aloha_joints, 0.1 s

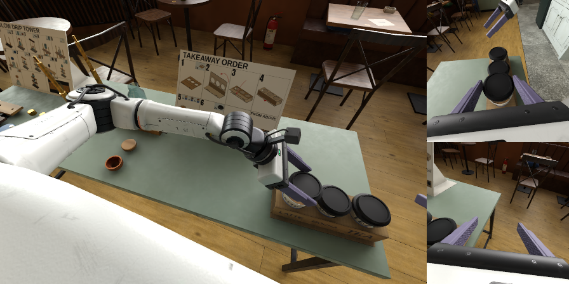R joints -17 51 22 105 -103 48 -27, 509 -445 137, 77 26 -58, 32 -95 -1, 110. L joints 65 28 -87 107 -112 37 -1, 421 -117 141, 14 -76 -63, -98 -19 0, 85. Torso joints 374. Base. Head 23 52. Camera 140 29 576, 57 24 -78, 39 -92 0
[1.143, 0.492, -1.516, 1.869, -1.956, 0.648, -0.019, 0.66, -0.304, 0.894, 0.381, 1.827, -1.803, 0.836, -0.472, 0.86, 0.374, 0.000, 0.000, 0.000, 0.398, 0.902]

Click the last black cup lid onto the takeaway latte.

[1.105, 0.492, -1.533, 1.839, -1.973, 0.614, -0.051, 0.57, -0.304, 0.894, 0.381, 1.826, -1.802, 0.836, -0.472, 0.86, 0.374, 0.000, 0.000, 0.000, 0.396, 0.901]
